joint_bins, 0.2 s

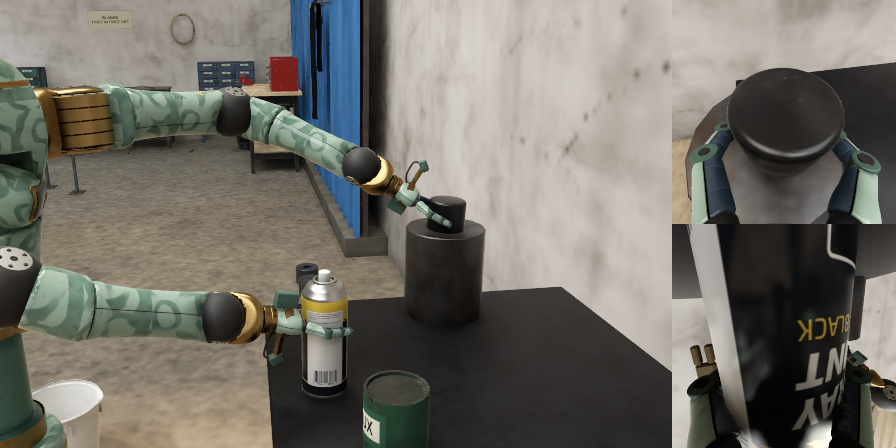R joints 58 -17 -99 49 -48 -14 26, 406 301 98, 48 84 -23, -87 50 0, 46, tips 0 -31 96, 0 26 96. L joints 96 86 -119 70 -131 14 -34, 413 607 182, 75 43 -51, 50 -87 0, 58, tips 0 35 96, 0 -34 97. Torso joints 553. Camera 888 -335 478, -58 76 -28, 80 60 -1

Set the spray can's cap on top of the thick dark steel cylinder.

128 128 128 128 128 128 128 94 128 128 128 128 128 128 123 127 129 127 119 125 139 134 128 128 128 128 128 128 128
